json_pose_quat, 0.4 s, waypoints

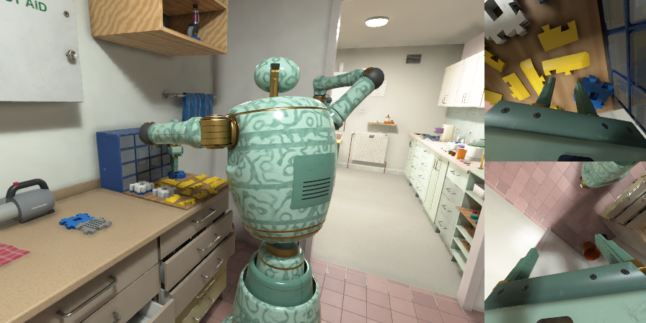R 327 -467 328, 0 0 -100, 0 100 0, 110. L 613 233 82, -1 0 -100, 100 1 -1, 38. Base. Camera -662 593 445, 83 -50 -24, -51 -86 4
{"right": {"position": [0.327, -0.467, 0.328], "rotation": [0.000, 0.000, -1.000, 0.001], "gripper": 0.110}, "left": {"position": [0.613, 0.233, 0.082], "rotation": [0.006, -0.702, -0.712, 0.003], "gripper": 0.038}, "base": [0.000, 0.000, 0.000]}

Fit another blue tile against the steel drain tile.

{"right": {"position": [0.326, -0.467, 0.328], "rotation": [0.000, 0.000, -1.000, 0.000]}, "left": {"position": [0.670, 0.195, 0.073], "rotation": [0.001, -0.709, -0.705, -0.002]}}
